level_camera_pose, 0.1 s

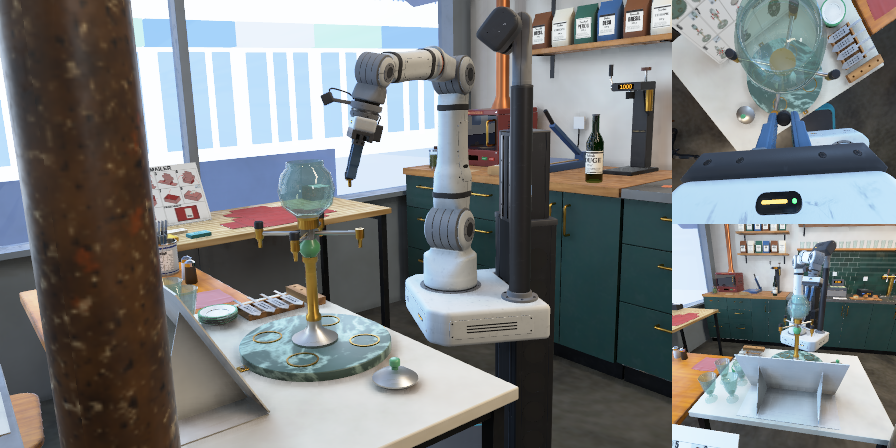R 26 152 1319, -27 96 -1, -7 -1 100, 19. Base. Camera 557, -1 20 98, 100 5 0
R506538580473596499493499600019 B500500500

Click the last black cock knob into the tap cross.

R509551575474597496485500599000
